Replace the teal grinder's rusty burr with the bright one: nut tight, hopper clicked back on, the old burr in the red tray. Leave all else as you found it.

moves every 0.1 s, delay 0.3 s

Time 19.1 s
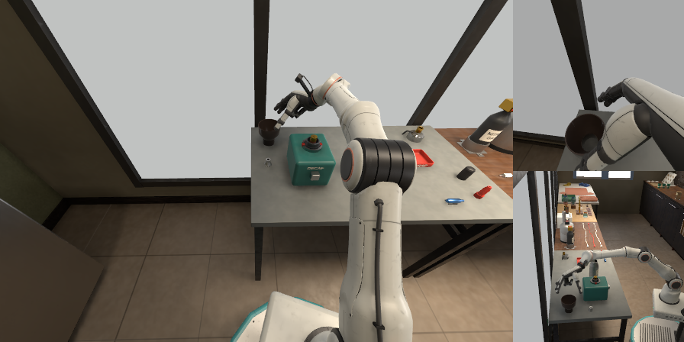C546 R524620454438578506512503599136t521484675i534648677m509649678r486557594l470556584e552565314

R517474466497505487500t500512500i500488500m500488500
R521475459496505485500t500512500i500489500m500488500
R522478456496505485500t500513500i500489500m500488500
R523480454496505484500t500512500i500489500m500488500
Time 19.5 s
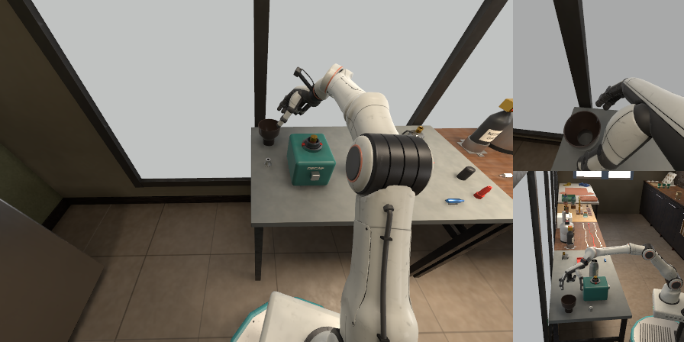C546 R529614447447584507517503598111t521500677i534630678m509635678r486557594l470556584e551558308

R524481454495505484500t500511500i500496500m500488500
R524484455495505484500t500503500i500496500m500495500
R523487455495505484500t500503500m500496500
R522490456494505484500m500499500r500500499
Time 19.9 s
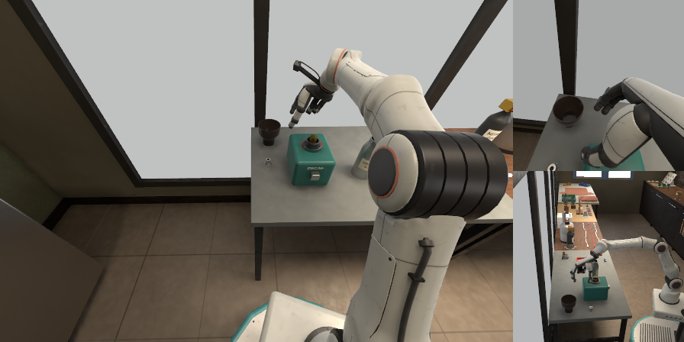C546 R539605428466594507527503596081t521515677i533615678m509619678r486557594l470556584e548544290

R519496462494505485500t500511499i500494499m500494499r500501497l500500498
R515503471495504487500t500501500i500499500m500499500r499500500l500499500
R510509481496503490500i500501500r500500501l500500501
R504512490
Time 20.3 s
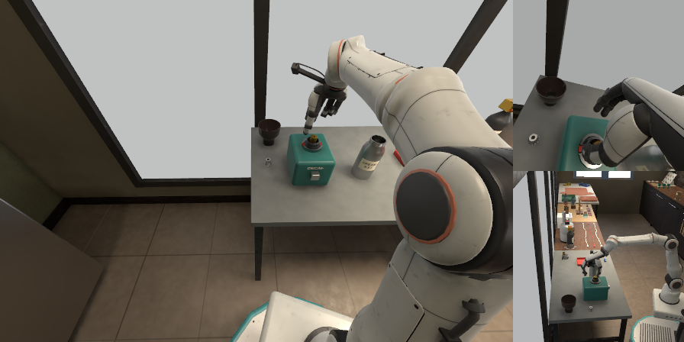C546 R550600410488599503536501593073t521519677i533613678m509614678r486557594l470556584e546536274

R501510496
hold
R500500499
hold
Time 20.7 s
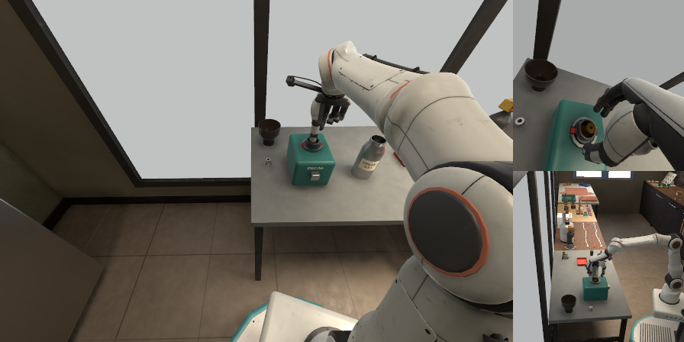C546 R554604403499600500540501592071t521520676i533613678m509613678r486557594l469556585e545534268

hold
R500510500t500505500i500495500m500495500
R500520501t500511500i500489500m500490500
R500522500t500512500i500488500m500488500
R500515499t500511500i500488500m500488500
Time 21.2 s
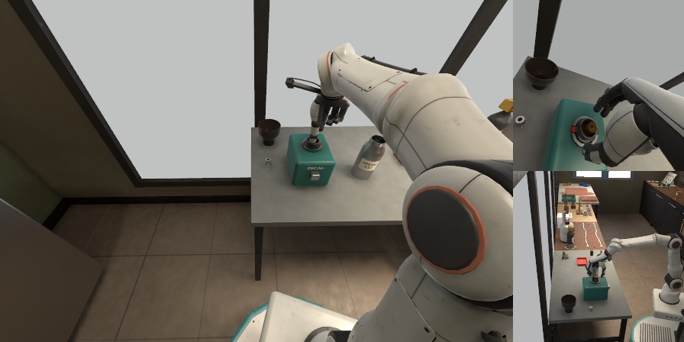C546 R553605403499600499540501592072t521520676i533613678m509613678r486557594l469556585e544535268

R500507499t500509500i500488500m500488500
Rt500509500i500498500m500499500
Rt500504499i500499499m500499499r500500499l501500499
Rt501515496i499495498m499495497r500500496l501500497
